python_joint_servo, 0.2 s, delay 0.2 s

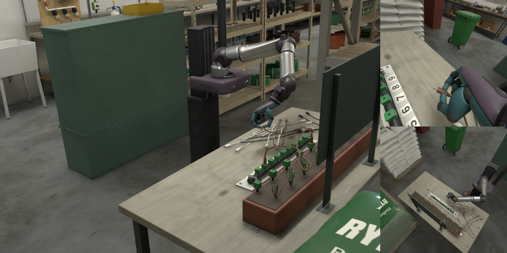R joints -21 78 -69 85 29 56 121, 505 -303 130, 21 -37 -91, -86 -51 0, 1, tips 17 36 106, 18 57 108, 7 45 62, -10 43 56, -22 42 51. Torso joints 740. Base. Camera 1400 -1743 845, -63 68 -38, 75 66 -6
arm.servo_j([-0.373, 1.365, -1.208, 1.482, 0.509, 0.985, 2.106])
arm.gripper.move(0.001)
arm.move_thumb(0.017, 0.036, 0.106)
arm.move_index(0.018, 0.057, 0.108)
arm.move_middle(0.007, 0.045, 0.062)
arm.move_ring(-0.010, 0.043, 0.056)
arm.move_little(-0.022, 0.042, 0.051)
torso.move(0.740)
base.move(0.000, 0.000, 0.000)

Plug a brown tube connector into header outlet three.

arm.servo_j([-0.118, 1.445, -1.234, 1.154, 0.524, 1.329, 2.345])
arm.gripper.move(0.000)
arm.move_thumb(0.019, 0.053, 0.096)
arm.move_index(0.022, 0.040, 0.096)
arm.move_middle(0.007, 0.045, 0.063)
arm.move_ring(-0.011, 0.043, 0.056)
arm.move_little(-0.021, 0.042, 0.051)
